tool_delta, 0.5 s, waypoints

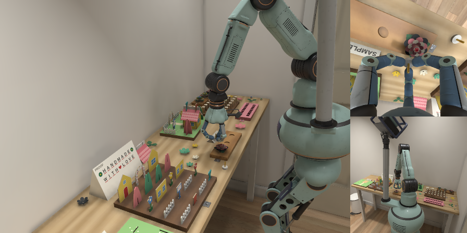R 148 551 1020, -1 100 0, -59 -1 -80, 16, tips 0 -16 132, 14 8 132, -14 8 132. Base. Camera 616, -2 39 92, 100 5 0

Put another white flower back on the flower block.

R493444520501500481485t500502499i497499499m503498498 B500500500
